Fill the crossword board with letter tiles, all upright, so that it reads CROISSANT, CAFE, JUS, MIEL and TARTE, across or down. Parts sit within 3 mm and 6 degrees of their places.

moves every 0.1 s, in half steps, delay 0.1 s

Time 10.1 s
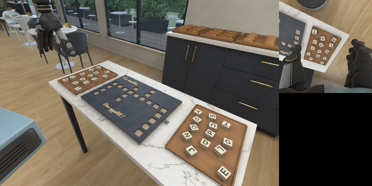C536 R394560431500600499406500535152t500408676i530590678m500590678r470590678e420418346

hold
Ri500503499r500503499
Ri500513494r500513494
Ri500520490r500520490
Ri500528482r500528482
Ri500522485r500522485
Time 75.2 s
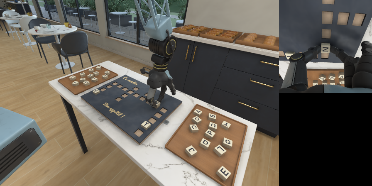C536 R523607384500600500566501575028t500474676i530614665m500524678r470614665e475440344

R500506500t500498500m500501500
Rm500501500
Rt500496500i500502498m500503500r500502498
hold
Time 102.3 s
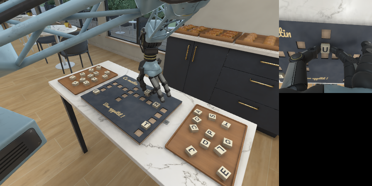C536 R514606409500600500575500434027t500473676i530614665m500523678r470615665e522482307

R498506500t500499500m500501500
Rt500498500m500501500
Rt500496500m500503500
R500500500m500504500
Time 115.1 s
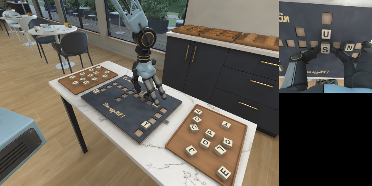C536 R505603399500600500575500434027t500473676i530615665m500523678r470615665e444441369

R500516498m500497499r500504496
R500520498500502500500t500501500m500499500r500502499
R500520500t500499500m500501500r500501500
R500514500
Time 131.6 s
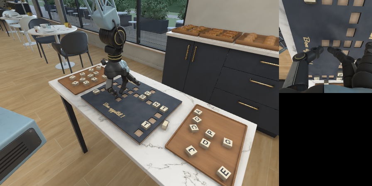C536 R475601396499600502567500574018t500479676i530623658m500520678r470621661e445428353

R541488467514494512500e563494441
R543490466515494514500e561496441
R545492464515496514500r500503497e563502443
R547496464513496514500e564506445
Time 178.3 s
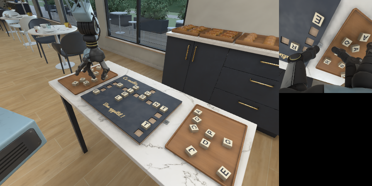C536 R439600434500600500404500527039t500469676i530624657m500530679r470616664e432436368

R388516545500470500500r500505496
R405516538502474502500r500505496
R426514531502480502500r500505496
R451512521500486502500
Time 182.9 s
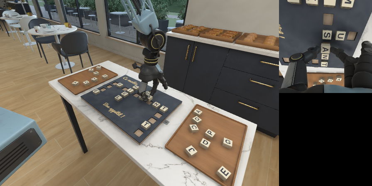C536 R513603392499600500564500576027t500473676i530615665m500524678r470615665e456439361

hold
hold
R500508502
R500518502
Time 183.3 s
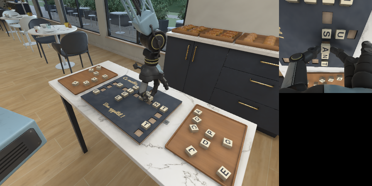C536 R514604391500600500566500575027t500473676i530615665m500524678r470615665e456439361

R500522500t500501500m500499500
R500516500t500499500m500501500
R498510500
R498506500t500498500m500501500
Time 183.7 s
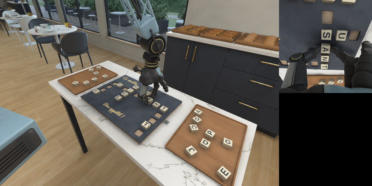C536 R514608392500600500566500575029t500473676i530615665m500525678r470615665e458442362

R500504500m500501500
Rt500497500m500503500
R500500500t500497500i500501499m500504500r500501499
Rt500496500
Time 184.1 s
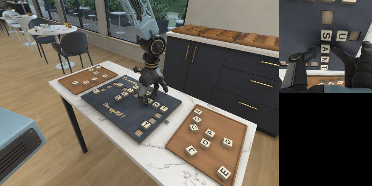C536 R514608392500600500566500575031t500472676i530615665m500526678r470615665e458442363

hold
R500494500t500497500
R500488500
R506480497500502500500t500499500i500503498r500503498
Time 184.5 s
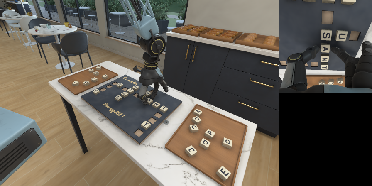C536 R514608392500600500566500575038t500468676i530616664m500529678r470616664e458442363

R513476492500504500500t500501500i500506495r500506496
R531472481500506500500i500507495r500507495
R554472469500508500500i500505495r500505496
R577478454500512500500i500504497
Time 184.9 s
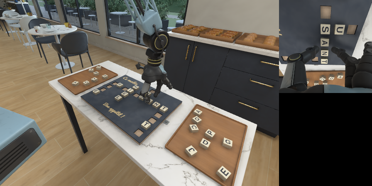C536 R519602389500600500568500573038t500468676i530622660m500529678r470622659e457440360

R596486443500516500500r500501499
R609496435500518500500r500502498
R614502432500518500500
R614510432500518500500
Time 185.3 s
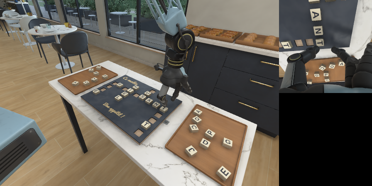C536 R540600377500600500576500565038t500468676i530625657m500529678r470623659e467441355

R609514435500518500500e566540483
R592516444500514500500r500503497e557540486
R574514457500512498500e544534486
R550510469502508498500e531522489
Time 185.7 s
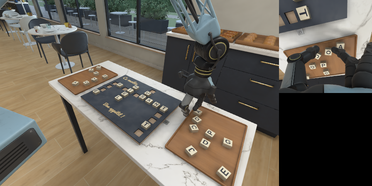C536 R561603364499600500583501555038t500468676i530625657m500529678r470623659e481450351

R529508481502504498500e517514495
R513502494500502498500e508506499
hold
R500500500
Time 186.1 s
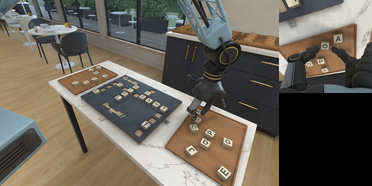C536 R567604361500600500585500552038t500468676i530625657m500529678r470622659e486454349

hold
R500502500
R498512500
R498522498
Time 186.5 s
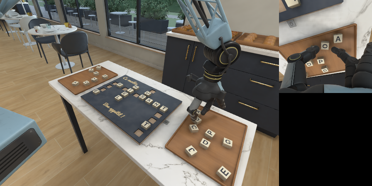C536 R567605361500600500585500552038t500468676i530625657m500529678r470622659e486454349

R500528498
R500524498t500501500m500498500r500502498
R500514500t500505500m500495500
R500508500
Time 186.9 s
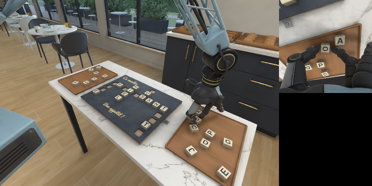C536 R567610361500600500585500552037t500469676i530625657m500529678r470622659e488456350

Rt500505500m500495500
Rt500505500m500495500
Rt500505500m500495500
Rt500501500m500497499
Rt500501499i500497502m500497498r500501499
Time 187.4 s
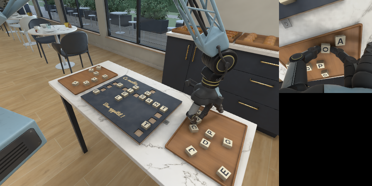C536 R567611361500600500585500552027t500474676i530625657m500524679r470621660e489457350

R500494500i500496503r500499500
R498484500i500495504m500497499r500499501
R494472503i500494505
R486464511
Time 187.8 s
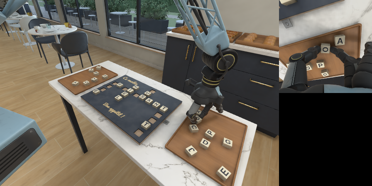C536 R567609361500600500585500552027t500473676i530621660m500524678r470618663e488456349

R469460523500498500500i500495504r500501499
R449462535500494500500
R426470553500492500500
R408480566500490500500r500499501
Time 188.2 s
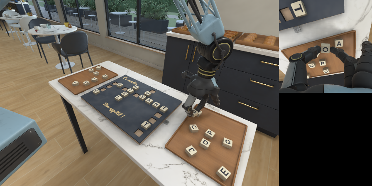C536 R561601365500600500584500554027t500473676i530615665m500524678r470619662e481449350

R395490577500490500500
R392496579498490502500e429476538
R390500580498488502500e427482539
R388500580500488502500e429482534
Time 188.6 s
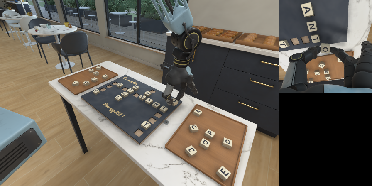C536 R539599380500600500580500560027t500473676i530615665m500524678r470618663e467442356

R387500578500488500500e430484530
R388500580500488500500e432486530
R388504582500490502500
R388506582500490502500
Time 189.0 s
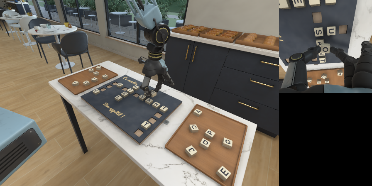C536 R515599397501600500574500567027t500473676i530615665m500524678r470618663e452439363

R392510579500488502500
R395514575500488500500
R411516564500492500500
R427516551500494502500
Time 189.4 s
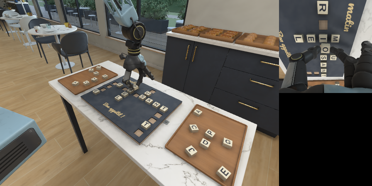C536 R492601414500600500569500573027t500473676i530615665m500524678r470618663e438439370

R453512534502494502500
R471508521
R487504508
R496500503
